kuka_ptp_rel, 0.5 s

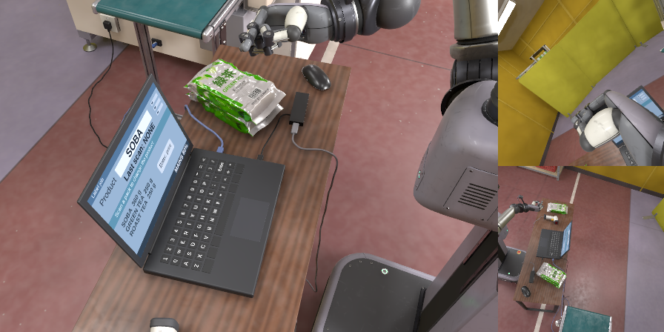R joints 154 26 77 118 65 43 10, 394 170 513, 28 96 -3, 94 -27 -22, 0, tips 18 38 68, 14 41 105, 5 37 63, -8 33 56. Torso joints 649. Camera 217 588 858, 24 -57 -79, -92 -39 0

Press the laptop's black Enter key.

PTP_REL {A1 -1.11, A2 2.63, A3 -10.10, A4 10.60, A5 -6.41, A6 5.22, A7 -3.61}
